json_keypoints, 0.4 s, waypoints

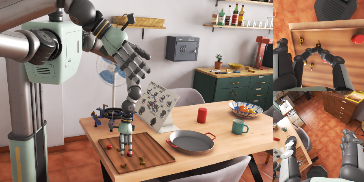R 496 -411 642, 79 9 -60, -4 -98 -19, 126, tips 0 -75 145, 23 74 147, 0 74 147, -23 74 147. L 380 61 77, -9 -20 -98, -41 90 -15, 0, tips 0 5 143, 23 -88 141, 0 -8 146, -23 -88 141. Base. Camera 538 -1171 789, -7 95 -29, 99 10 6
{"right": {"points": [400.7, -421.5, 714.3, 498.5, -339.1, 656.2, 493.1, -482.3, 627.9], "thumb": [0.0, -75.3, 145.1], "index": [23.0, 73.6, 146.7], "middle": [0.0, 73.6, 146.7], "ring": [-23.0, 73.6, 146.7]}, "left": {"points": [390.8, 84.6, 193.7, 376.0, 69.6, 75.1, 384.2, 51.6, 78.1], "thumb": [0.0, 5.3, 143.1], "index": [23.0, -87.6, 140.6], "middle": [0.0, -8.3, 145.8], "ring": [-23.0, -87.8, 140.7]}, "base": [0.0, 0.0, 0.000]}

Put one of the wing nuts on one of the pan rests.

{"right": {"points": [401.0, -422.3, 713.9, 498.8, -340.0, 655.7, 493.4, -483.2, 627.4]}, "left": {"points": [365.8, 163.5, 223.4, 348.4, 153.8, 104.6, 353.0, 134.5, 107.2], "thumb": [0.0, -25.8, 120.1], "index": [23.0, -79.4, 144.2], "middle": [0.0, 39.7, 102.3], "ring": [-23.0, -84.0, 142.7]}}
